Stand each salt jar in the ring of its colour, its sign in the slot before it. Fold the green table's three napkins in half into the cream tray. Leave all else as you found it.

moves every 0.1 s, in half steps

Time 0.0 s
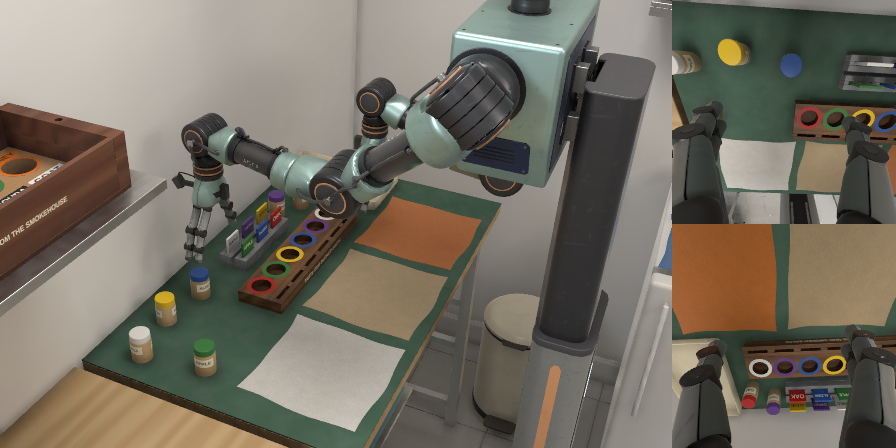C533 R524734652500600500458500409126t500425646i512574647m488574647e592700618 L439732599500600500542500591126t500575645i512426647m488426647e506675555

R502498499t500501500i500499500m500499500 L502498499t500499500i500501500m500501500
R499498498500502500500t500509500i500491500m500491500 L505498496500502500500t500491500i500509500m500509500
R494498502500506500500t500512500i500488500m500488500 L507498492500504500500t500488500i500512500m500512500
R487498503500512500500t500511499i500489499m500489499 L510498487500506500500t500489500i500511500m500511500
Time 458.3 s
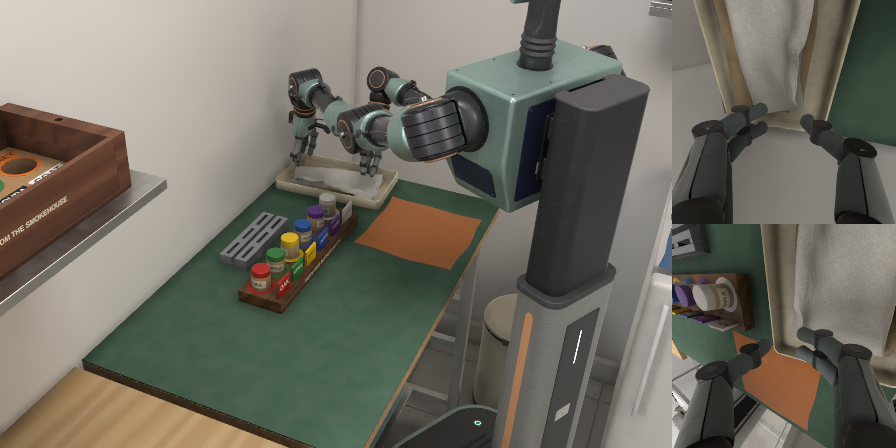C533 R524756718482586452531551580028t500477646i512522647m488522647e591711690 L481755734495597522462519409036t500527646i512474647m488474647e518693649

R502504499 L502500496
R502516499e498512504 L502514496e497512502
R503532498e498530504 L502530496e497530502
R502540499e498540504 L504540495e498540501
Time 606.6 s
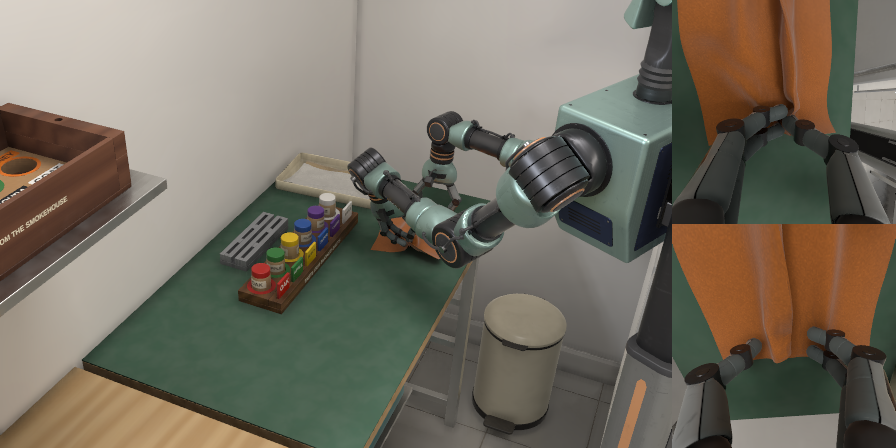C533 R568773695497600498410498544050t500466646i512533646m488533647e629707643 L546767653543589514583467455000t500507642i512496645m488494644e566717579

Rt500499500
hold
Rt500499500
Rm500500501
R503504498499500498500
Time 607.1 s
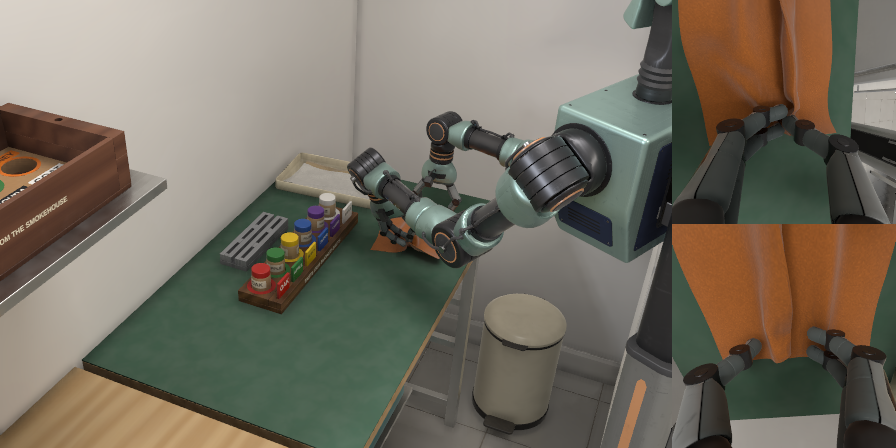C533 R568773695497600498410498544050t500466645i512533646m488533646e629706643 L546767653543589514583467455000t500507642i512496645m488494644e566717579

hold
R503506498m500500501
hold
Rt500501500
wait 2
Rt500493500i500507501m500509501
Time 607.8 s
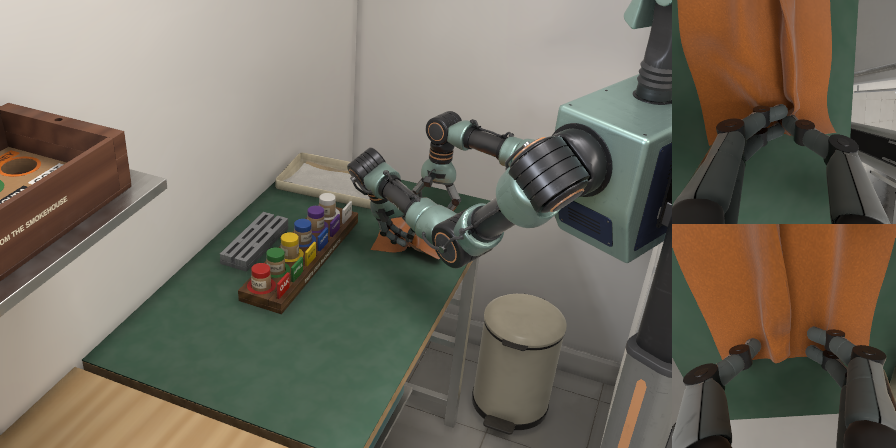C533 R568773695497600498410499544050t500465646i512533646m488532646e629706644 L546767653543589514583467455000t500507642i512496645m488494644e566717579

Rt500483499i500515500m500520500
Rt500476499i500517500m500527499
R503504498t500480499m500530499
Rt500494500i500507500m500529498
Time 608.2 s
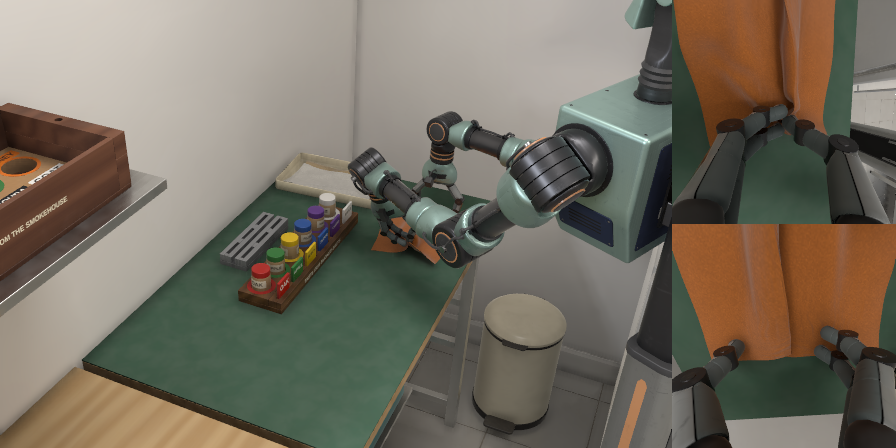C533 R568773695497600498410499544081t500447645i512548647m488542646e629706644 L546767653543589514583467455000t500507642i512496645m488494644e566717579

Rt500502501m500522498
R500504497t500505501i500501500m500515498
Rt500506501m500497501
Rt500507500i500500501m500497501
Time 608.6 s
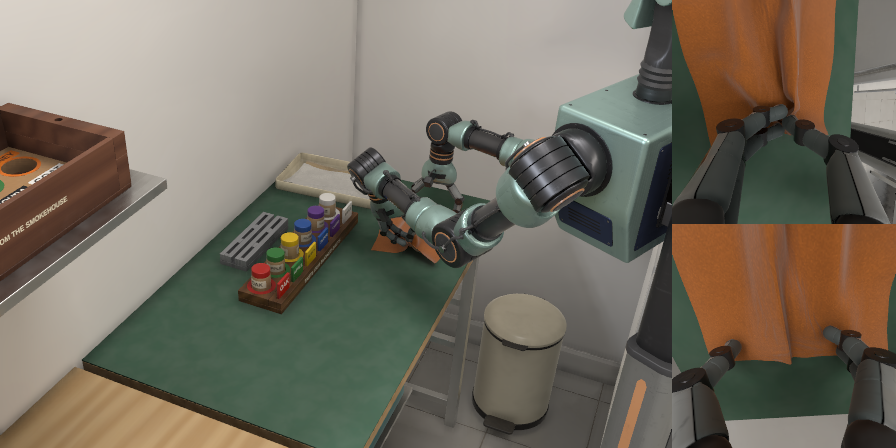C533 R568773695498600497410499544098t500443645i512551646m488566645e629706644 L546767653543589514583467455000t500507642i512496645m488494644e566717579

Rt500510500i500496500m500492502 L502498499
Rt500516500i500491500m500489502
Rt500522500i500485500m500484503
Rt500524499i500483500m500482502
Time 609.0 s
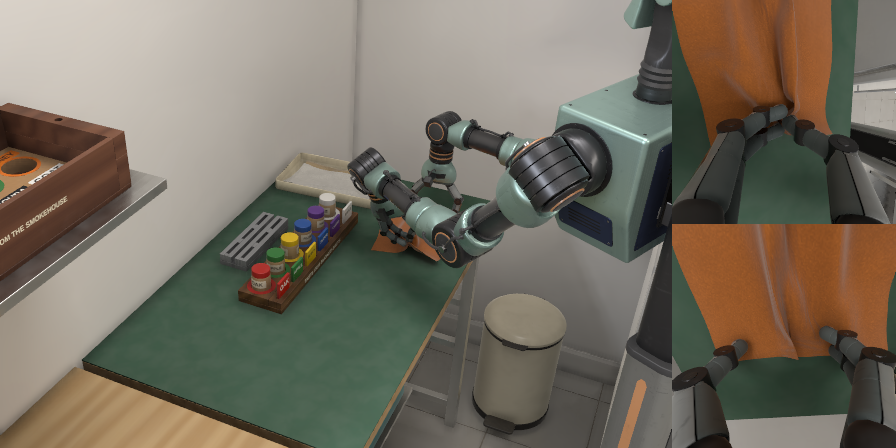C533 R568773695498600497410499544080t500453645i512544647m488558647e628706644 L546767653543589514583467455000t500507642i512496645m488494644e566717579

Rt500516499i500490500m500486502
Rt500505499i500497499m500490500
Rt500505499i500494499m500485499
Rt500502500i500496499m500487499
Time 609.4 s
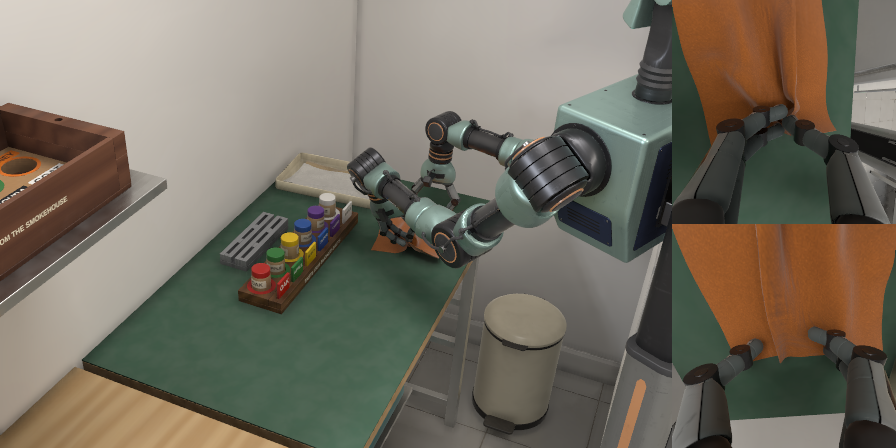C533 R567773696497600498410498544057t500468644i512533646m488552647e629706644 L546767653543589514583467455000t500507642i512496645m488494644e566717579

Rt500500501i500497500m500489499
Rt500500501
R506506495i500499501
hold
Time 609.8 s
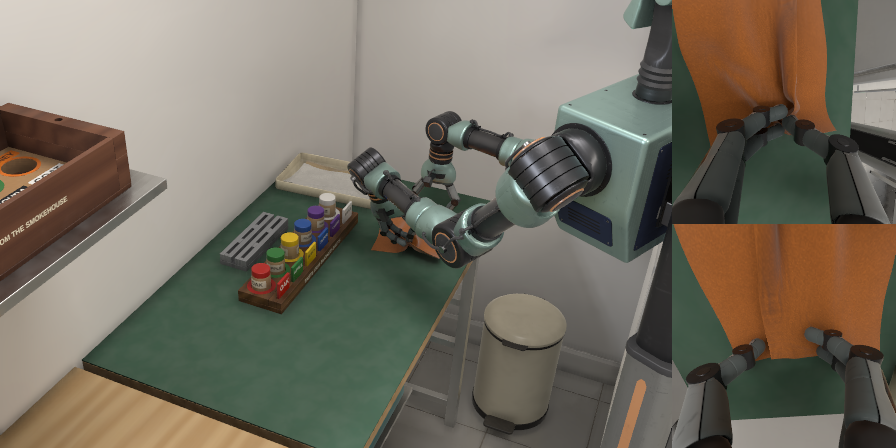C533 R568773695497600498410499544050t500470645i512530646m488545646e628706644 L546767653543589514583467455000t500507642i512496645m488494644e566717579

Rm500495500
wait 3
Rt500498501
Rm500497501
R505504496
R505502496
Rm500497500
R506502495
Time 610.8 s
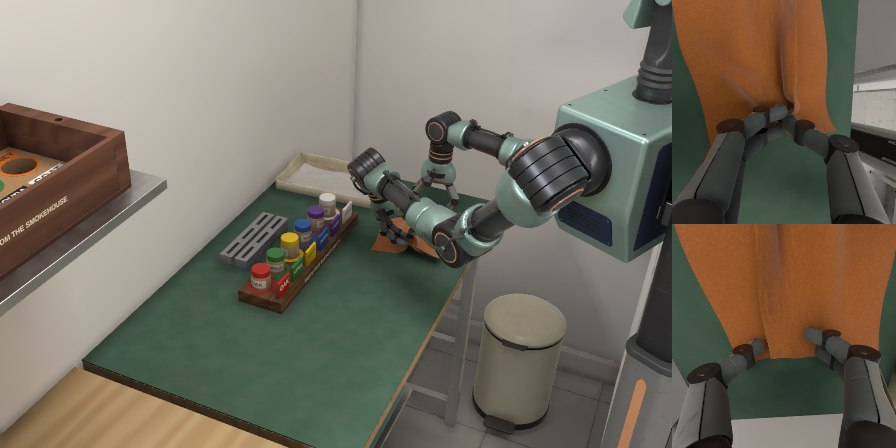C533 R567773695497600498410499544050t500469645i512530647m488543647e628706644 L546767653543589514583467455000t500507642i512496645m488494644e566717579

R506500495
hold
hold
hold
Rt500488500i500511500m500496500
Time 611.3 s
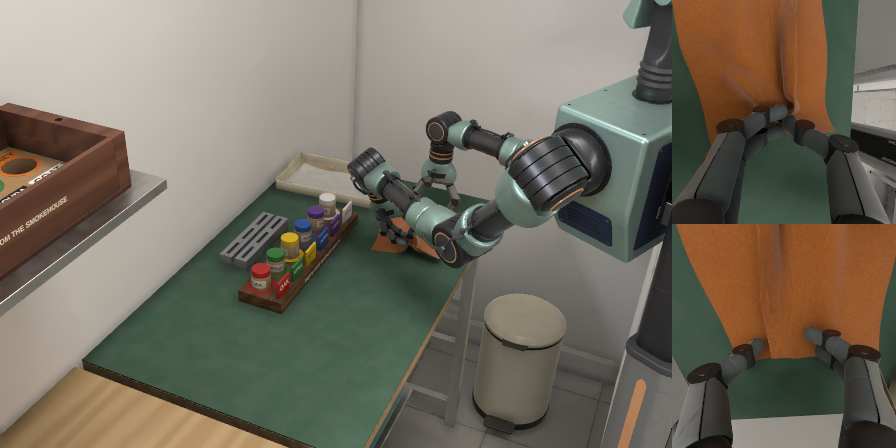C533 R568773695498600497410499544051t500469645i512530647m488543646e629706644 L546767653543589514583467455000t500507642i512496645m488494644e566717579

Rt500476499i500519500m500505500
Rt500471498i500520500m500510500
Rt500484499m500511500
Rt500497500m500511500
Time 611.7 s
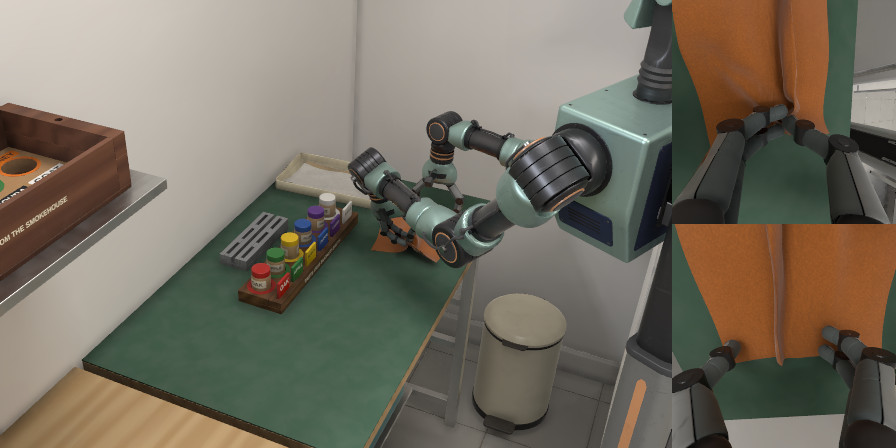C533 R568773695498600497410499544088t500443645i512549647m488547646e629706643 L546767653543589514583467455000t500507642i512496645m488494644e566717579

Rt500504501m500511500
hold
Ri500501500m500509500
hold
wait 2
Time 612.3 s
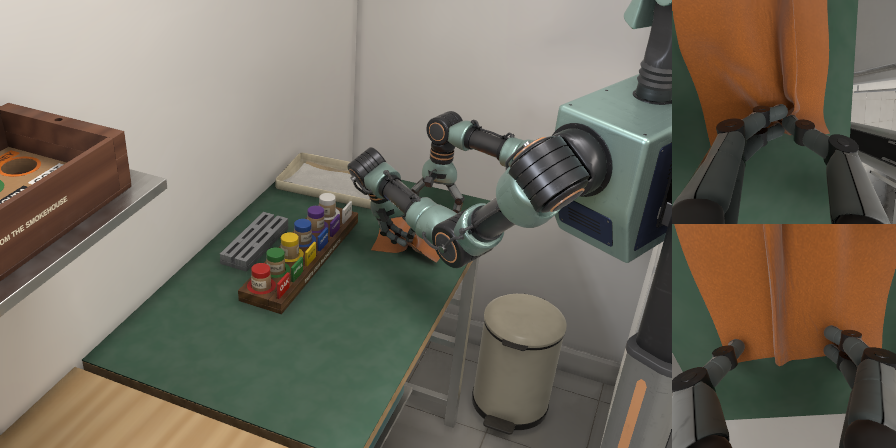C533 R568773695498600497410499544089t500446645i512552647m488554647e629706643 L546767653543589514583467455000t500507642i512496645m488494644e566717579

Rm500505499
Rm500504499
hold
R499500498500498500500m500503499
R500498497501498502500t500501500m500502500
R500496497501500504500m500501500
R502498499502500506500m500497500
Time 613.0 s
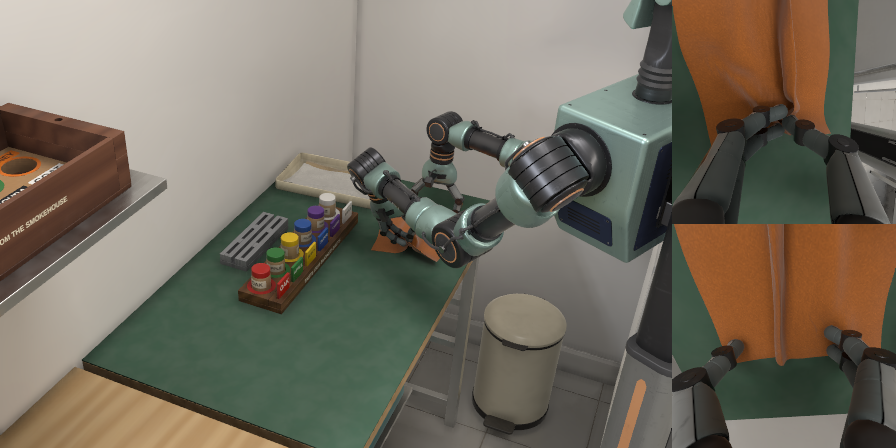C533 R568773695497600498410499543091t500446645i512552647m488557646e629707643 L546767653543589514583467455000t500507642i512496645m488494644e566717579

Rm500496500
hold
hold
Rt500502501
hold
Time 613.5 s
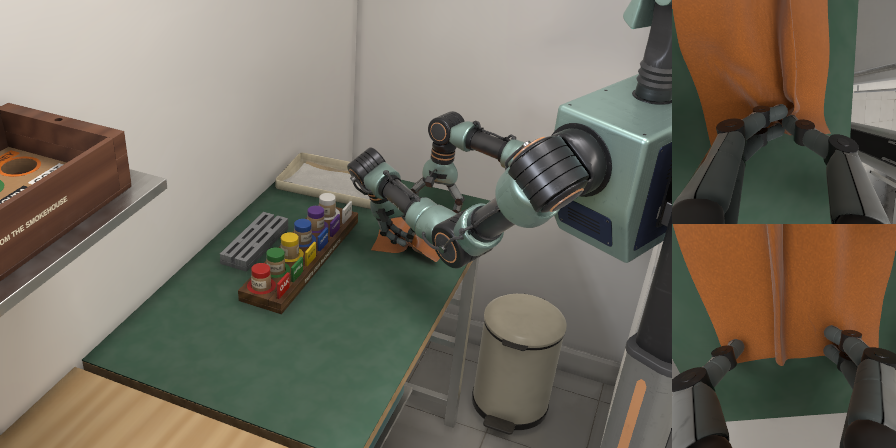C533 R568773695496600498410497543089t500446646i512552647m488553646e630708642 L546767653543589514583467455000t500507642i512496645m488494644e566717579

hold
Rt500493500i500508500m500507500
R502500499t500485500i500516500m500515500
Rt500479499i500516500m500518500
R503498498t500481498i500511500m500513500
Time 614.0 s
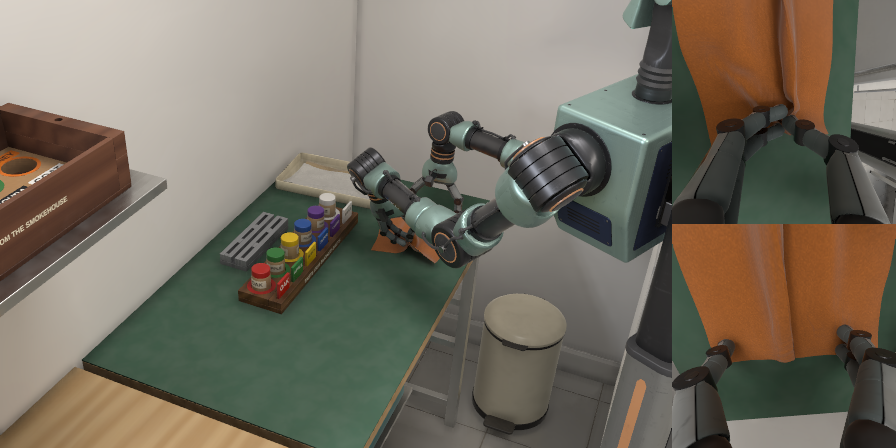C533 R568772695495600498410497543120t500431646i512568647m488570646e630708642 L546767653543589514583467455000t500507642i512496645m488494644e566717579

Rt500490498i500507499
R503500498t500495498
Rt500499500i500502500
Rt500500501
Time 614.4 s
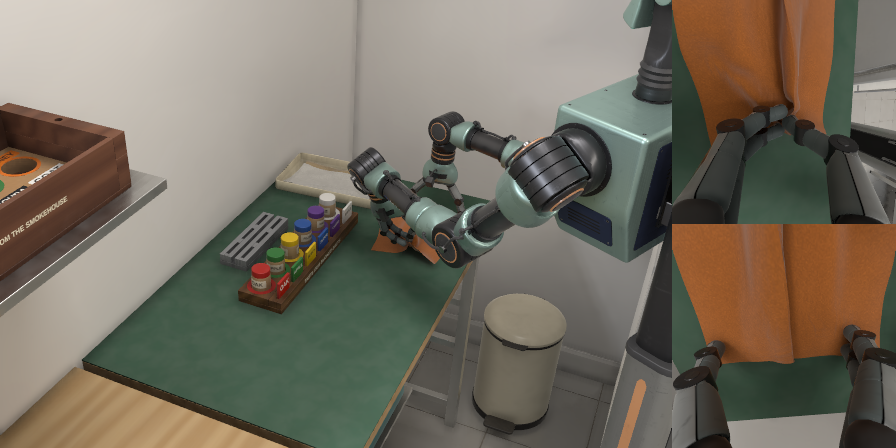C533 R568773695495600498410496543126t500424645i512573646m488573646e630708642 L546767653543589514583467455000t500507642i512496645m488494644e566717579

Rt500502501
hold
hold
Rt500502501
R502500499
hold
Rt500503501
hold
R502498499
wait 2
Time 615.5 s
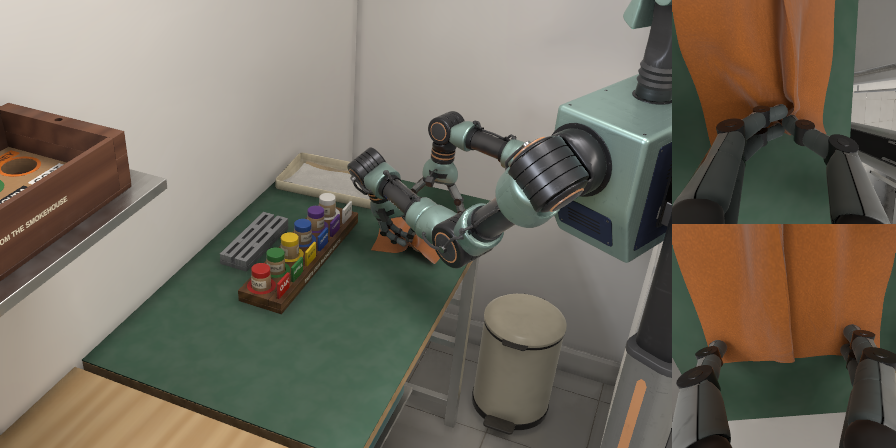C533 R568772695496600498410497543126t500426645i512573647m488573646e630708642 L546767653543589514583467455000t500507642i512496645m488494644e566717579

R502500499
hold
Rt500503501
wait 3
R502498499499500498500t500503502
R500498500499500496500
R500500500499500496500t500503501
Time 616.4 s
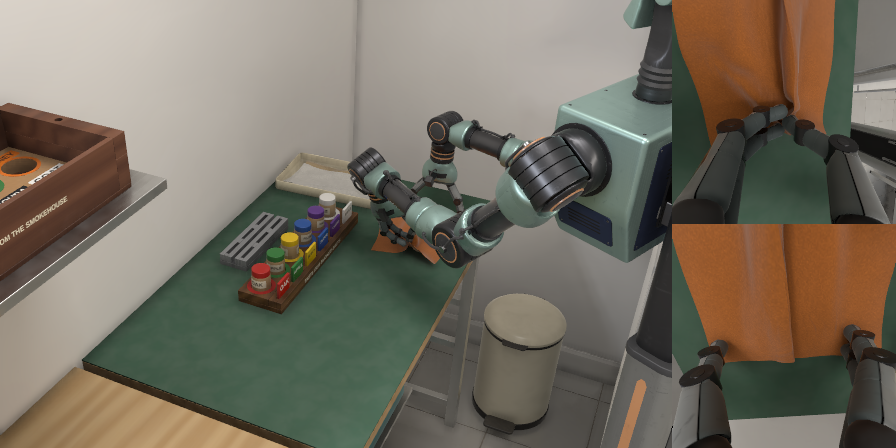C533 R568773695497600497410499543126t500427646i512573647m488573646e629707643 L546767653543589514583467455000t500507642i512496645m488494644e566717579

R499500498498500497500
R499498498499500498500
R497498500t500501500
R496498501t500498499
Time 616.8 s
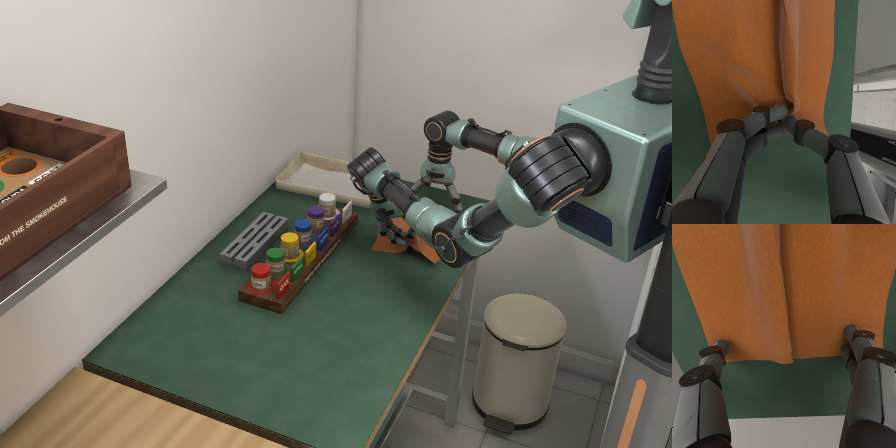C533 R567773695499600497410501543126t500429647i512573647m488573647e628704645 L546767653543589514583467455000t500507642i512496645m488494644e566717579

R492498503t500497499
R490500503
R490498503
R491498502
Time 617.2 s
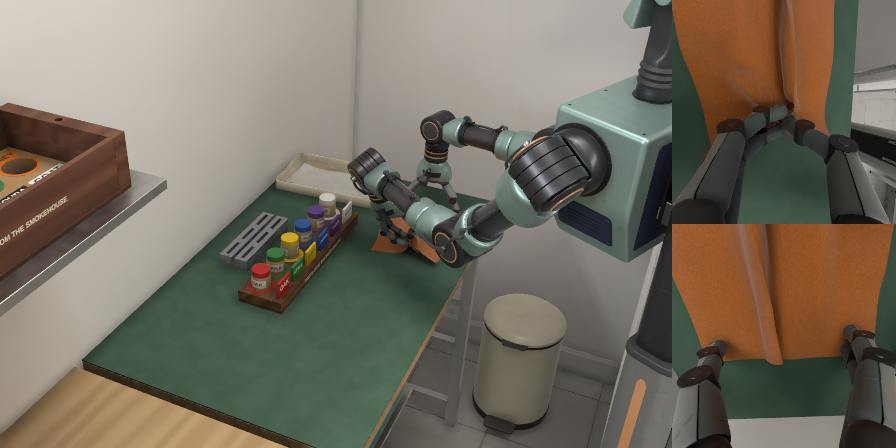C533 R565773696499600497410501543126t500426646i512573647m488572647e626700647 L546767653543589514583467455000t500507642i512496645m488494644e566717579

R494498502m500501500
R496500501
R497500500
hold
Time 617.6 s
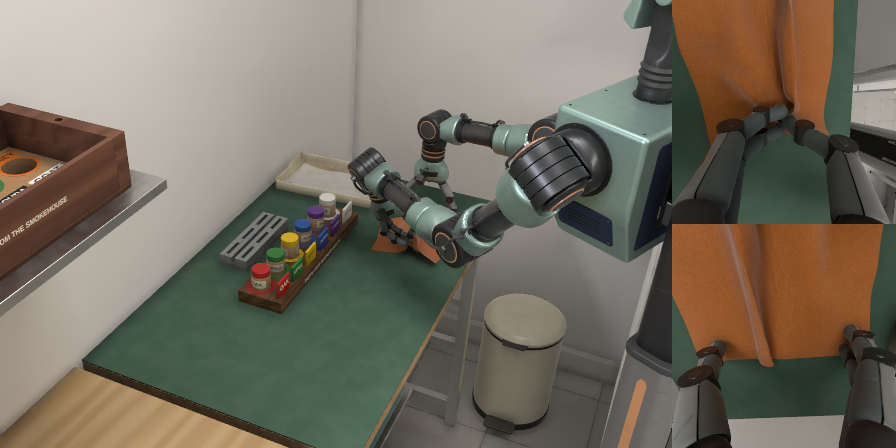C533 R563773697499600497410500543126t500426646i512573647m488571647e624695650 L546767653543589514583467455000t500507642i512496645m488494644e566717579

Rm500503499
hold
Rm500504499
hold
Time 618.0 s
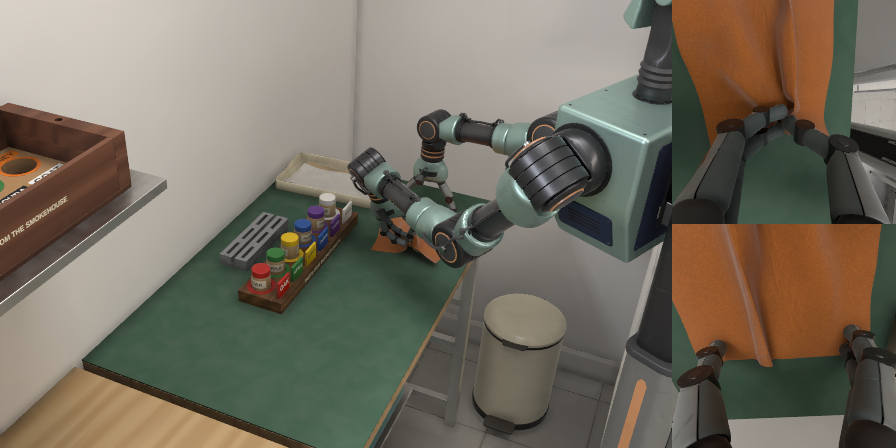C533 R563773697499600497410500543126t500426646i512573647m488572647e624695650 L546767653543589514583467455000t500507642i512496645m488494644e566717579

Rm500504498
hold
hold
R505498496500500500500
R505498496501500502500
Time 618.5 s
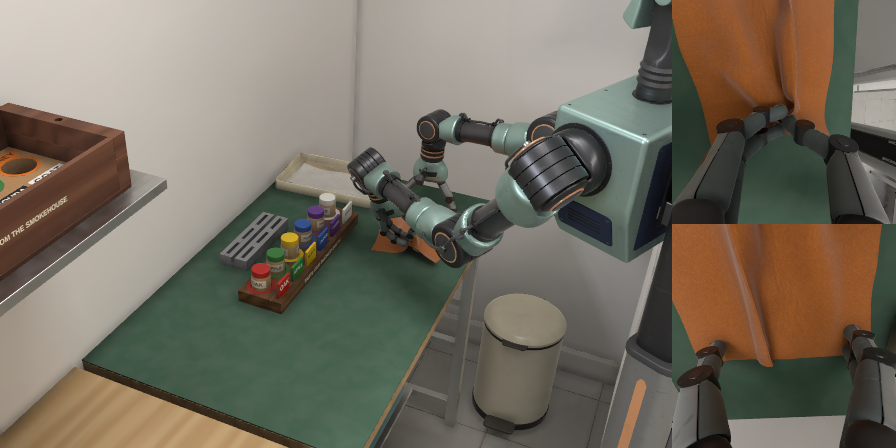C533 R563773697499600497410500543126t500426645i512573647m488575646e624695650 L546767653543589514583467455000t500507642i512496645m488494644e566717579

R505500496502500506500m500501500
R505500496502500506500m500498501
R506500495502500506500
R506502495
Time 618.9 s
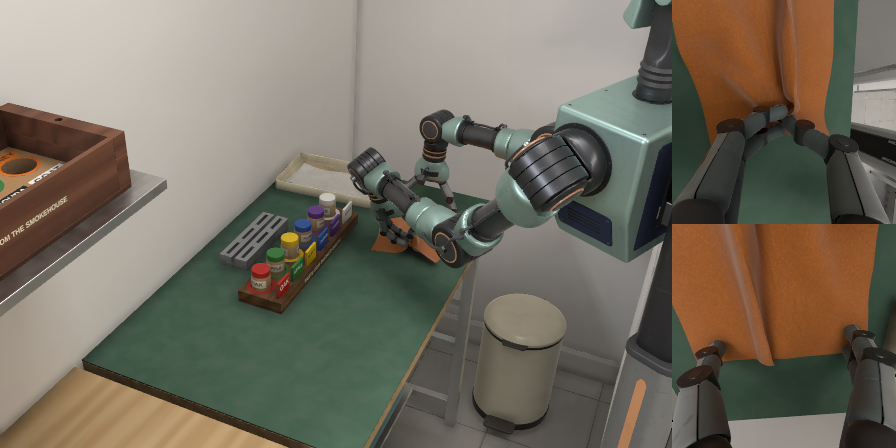C533 R563773697495600498410497543126t500426645i512573647m488574646e626700647 L546767653543589514583467455000t500507642i512496645m488494644e566717579

R508502494
R510504493
R514504492
R516502491
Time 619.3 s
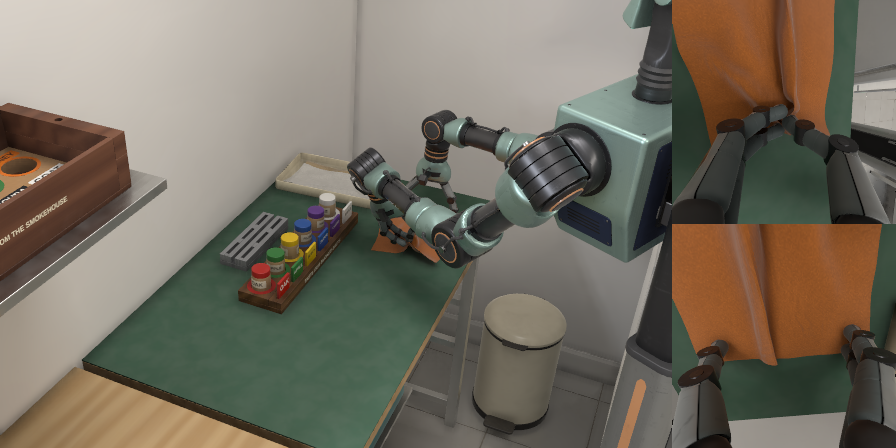C533 R564773697495600498410496543126t500427646i512573647m488574646e627703646 L546767653544589514583467455000t500507642i512496645m488494644e566717579

R518502491
R518504491t500497499
R520504490
R520504490t500496499
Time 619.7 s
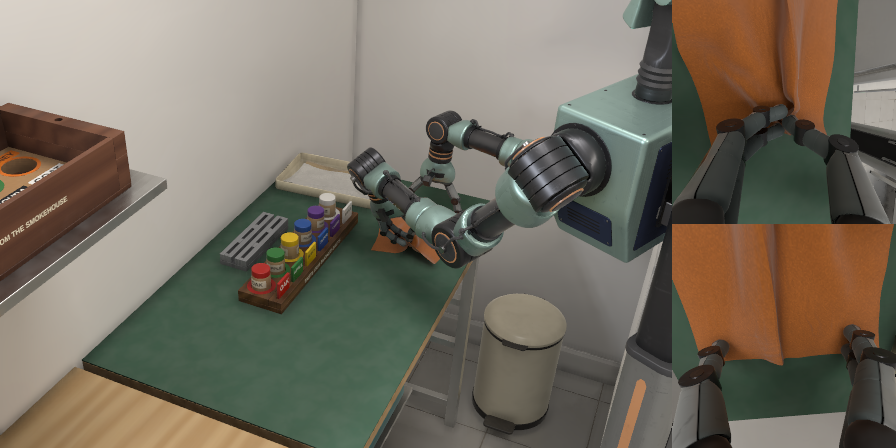C533 R567772696495600498410496543126t500428646i512573647m488574646e629707643 L546767653543589514583467455000t500507642i512496645m488494644e566717579

R520504490
R520504490t500496498
R517502492t500496498
R515502493
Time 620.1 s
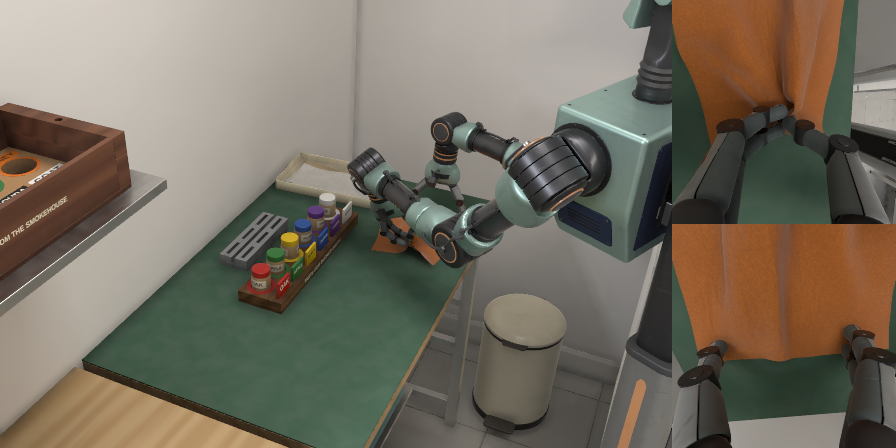C533 R569772694495600498410496543126t500426646i512573647m488573646e631710641 L546767653543589514583467455000t500507642i512496645m488494644e566717579

R512502496
hold
hold
hold
R502498499t500500501m500499500
